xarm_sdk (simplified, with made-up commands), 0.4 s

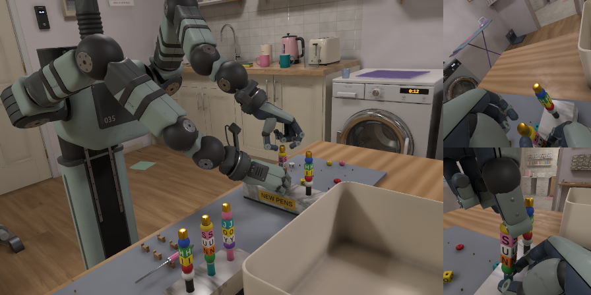R 605 105 66, -6 75 -66, 100 8 1, 2, tips 14 28 105, 14 48 106, 6 37 57, -8 35 50. L 605 111 144, 20 -16 -97, -61 -79 0, 15, tips 14 -20 91, 14 -59 91, 5 -37 62, -8 -34 55. Base. Camera 1003 -510 410, -65 69 -32, 74 67 -8
right.set_servo_cartesian([604.6, 105.0, 65.8, 179.5, -48.4, 94.9])
right.set_gripper_position(22)
right.move_thumb(14.1, 27.7, 104.8)
right.move_index(13.6, 48.1, 105.9)
right.move_middle(5.6, 36.8, 57.1)
right.move_ring(-8.4, 35.2, 50.3)
left.set_servo_cartesian([605.4, 111.0, 144.0, 179.8, -14.8, -37.5])
left.set_gripper_position(161)
left.move_thumb(13.8, -19.9, 90.6)
left.move_index(14.2, -58.7, 91.4)
left.move_middle(4.7, -36.9, 62.4)
left.move_ring(-8.5, -33.7, 55.3)
base.move(0.0, 0.0, 0.0)

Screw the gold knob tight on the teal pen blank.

right.set_servo_cartesian([604.5, 105.5, 66.1, 179.5, -48.3, 94.9])
right.set_gripper_position(0)
right.move_thumb(14.2, 33.1, 103.3)
right.move_index(14.3, 43.1, 104.3)
right.move_middle(5.6, 36.7, 56.2)
right.move_ring(-8.4, 35.2, 50.4)
left.set_servo_cartesian([605.3, 110.0, 141.3, 180.1, -14.4, -32.0])
left.set_gripper_position(137)
left.move_thumb(13.7, -21.8, 90.1)
left.move_index(14.2, -56.2, 90.9)
left.move_middle(5.2, -36.9, 62.0)
left.move_ring(-8.5, -33.7, 56.0)
